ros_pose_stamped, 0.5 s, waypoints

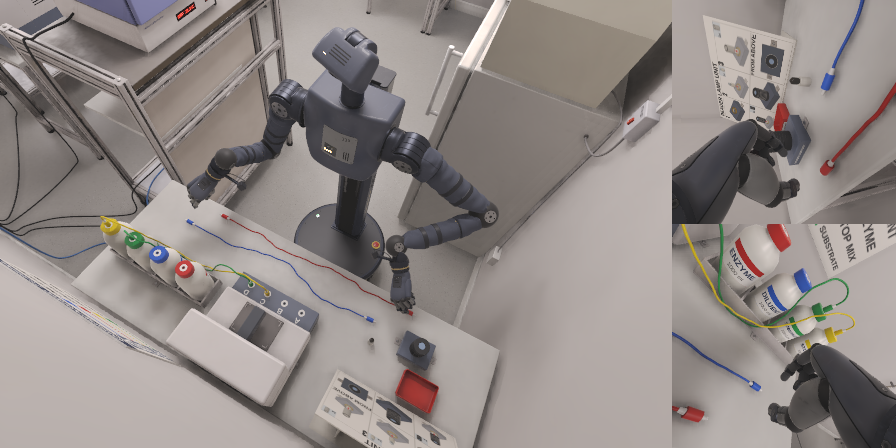R 432 -402 943, 5 -38 -92, 99 -13 11, 21, tips 15 22 124, 15 72 125, 6 44 74, -10 40 66, -21 39 59. L 385 442 887, 1 69 -73, -100 -4 -6, 20, tips 15 -23 125, 15 -72 126, 6 -43 74, -10 -40 66, -22 -39 60. Base. Camera 830 333 2060, -45 -20 -87, -48 88 5
right_pose: {position: {x: 0.4319, y: -0.4024, z: 0.9430}, orientation: {x: 0.744, y: 0.638, z: -0.105, w: 0.165}}
right_gripper: {position: 0.0208}
right_thumb: {thumb_x: 0.0151, thumb_y: 0.0220, thumb_z: 0.1244}
right_index: {index_x: 0.0154, index_y: 0.0717, index_z: 0.1252}
right_middle: {middle_x: 0.0061, middle_y: 0.0438, middle_z: 0.0739}
right_ring: {ring_x: -0.0100, ring_y: 0.0403, ring_z: 0.0663}
right_little: {little_x: -0.0210, little_y: 0.0394, little_z: 0.0593}
left_pose: {position: {x: 0.3854, y: 0.4418, z: 0.8867}, orientation: {x: -0.677, y: 0.636, z: 0.247, w: 0.274}}
left_gripper: {position: 0.0201}
left_thumb: {thumb_x: 0.0149, thumb_y: -0.0226, thumb_z: 0.1247}
left_index: {index_x: 0.0153, index_y: -0.0720, index_z: 0.1256}
left_middle: {middle_x: 0.0061, middle_y: -0.0434, middle_z: 0.0740}
left_ring: {ring_x: -0.0101, ring_y: -0.0404, ring_z: 0.0661}
left_little: {little_x: -0.0216, little_y: -0.0389, little_z: 0.0599}
base: {forward: 0.0000, left: 0.0000, turn_left: 0.000}

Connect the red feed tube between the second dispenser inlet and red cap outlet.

right_pose: {position: {x: 0.3931, y: -0.3557, z: 0.8649}, orientation: {x: 0.663, y: 0.659, z: -0.247, w: 0.257}}
right_gripper: {position: 0.0206}
right_thumb: {thumb_x: 0.0149, thumb_y: 0.0214, thumb_z: 0.1244}
right_index: {index_x: 0.0148, index_y: 0.0712, index_z: 0.1253}
right_middle: {middle_x: 0.0060, middle_y: 0.0434, middle_z: 0.0738}
right_ring: {ring_x: -0.0101, ring_y: 0.0405, ring_z: 0.0654}
right_little: {little_x: -0.0207, little_y: 0.0394, little_z: 0.0595}
left_pose: {position: {x: 0.3809, y: 0.4538, z: 0.8391}, orientation: {x: -0.658, y: 0.652, z: 0.268, w: 0.264}}
left_thumb: {thumb_x: 0.0151, thumb_y: -0.0220, thumb_z: 0.1243}
left_index: {index_x: 0.0147, index_y: -0.0721, index_z: 0.1248}
left_middle: {middle_x: 0.0060, middle_y: -0.0436, middle_z: 0.0738}
left_ring: {ring_x: -0.0102, ring_y: -0.0405, ring_z: 0.0663}
left_little: {little_x: -0.0212, little_y: -0.0388, little_z: 0.0604}
